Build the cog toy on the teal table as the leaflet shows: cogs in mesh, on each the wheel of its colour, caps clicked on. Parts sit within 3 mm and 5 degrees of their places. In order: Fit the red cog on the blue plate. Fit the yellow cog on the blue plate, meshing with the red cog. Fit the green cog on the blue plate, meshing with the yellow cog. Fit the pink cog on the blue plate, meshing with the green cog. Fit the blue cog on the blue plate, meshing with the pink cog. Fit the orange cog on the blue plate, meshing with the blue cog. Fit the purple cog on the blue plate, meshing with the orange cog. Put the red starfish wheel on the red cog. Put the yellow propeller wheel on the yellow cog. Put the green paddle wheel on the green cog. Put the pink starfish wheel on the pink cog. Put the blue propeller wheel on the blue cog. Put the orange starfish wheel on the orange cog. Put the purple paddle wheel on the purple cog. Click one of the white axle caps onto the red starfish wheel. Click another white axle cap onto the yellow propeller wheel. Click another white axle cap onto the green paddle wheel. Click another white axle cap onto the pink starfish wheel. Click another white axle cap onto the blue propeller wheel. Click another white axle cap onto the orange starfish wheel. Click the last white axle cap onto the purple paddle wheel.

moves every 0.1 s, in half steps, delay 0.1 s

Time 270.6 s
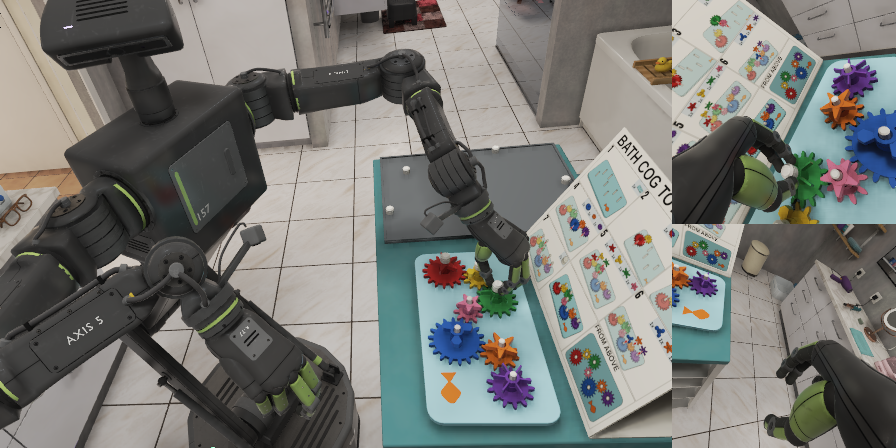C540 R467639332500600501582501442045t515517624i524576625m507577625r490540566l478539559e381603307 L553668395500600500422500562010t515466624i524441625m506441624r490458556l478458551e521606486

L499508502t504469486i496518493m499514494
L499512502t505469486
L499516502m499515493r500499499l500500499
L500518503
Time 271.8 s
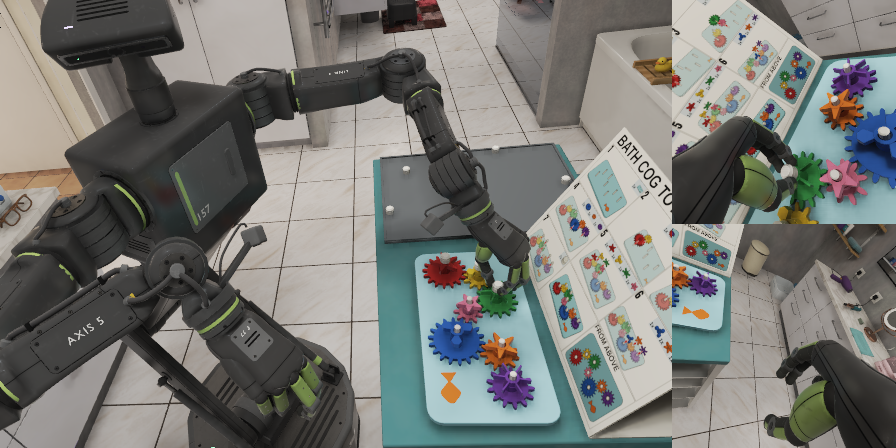C540 R467640332500600501582501442045t515517624i524576625m507577625r490540566l478539559e381604307 L553668395500600500422500562009t513466624i524443625m505442625r490457556l478458551e521606486

Lt503487496i498507497m500505497
L499496502t499500500i499500500m500501500
L499498502t499502500i500498500m500498500
Lt500504500i500496500m500496500
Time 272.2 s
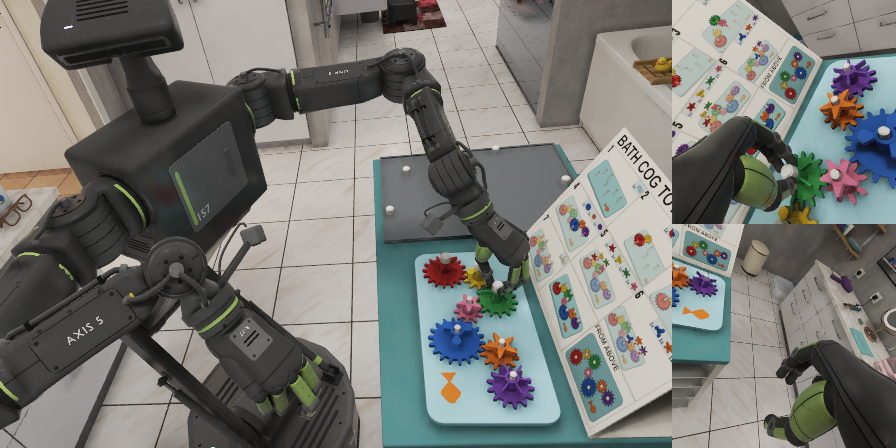C540 R467639332500600501582501442045t515517624i524576625m507577625r490540566l478539559e381603307 L553668395500600500422500562011t514467624i524442626m505441625r490457556l478458551e521606486

Lt500509500i500489500m500489500r500501502l500501501
Lt501521500i499477499m501477500r500504504l501502505
L499494504t501517500i499481500m501482500r500501505l501501504
L499484504i500489500r500501503l501502504
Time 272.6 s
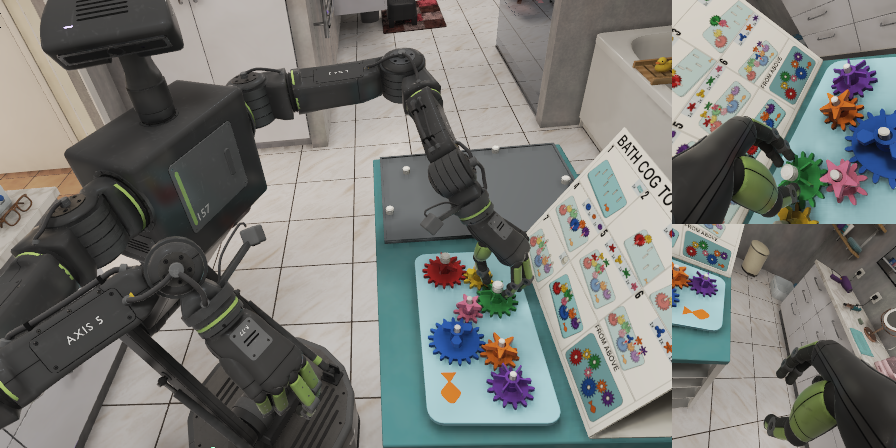C540 R467639332500600501582501442045t515517624i524576625m507577625r490540566l478539559e381603307 L553668395500600500422500562034t514478624i524429626m505428625r490458558l478460552e521606486

L496470512500498500500r500499504l501501504
L492458529500496500500l500500504
L487460556500492500500r500499503
L480472584500490500500t500499500r500500502l500500502e490484574
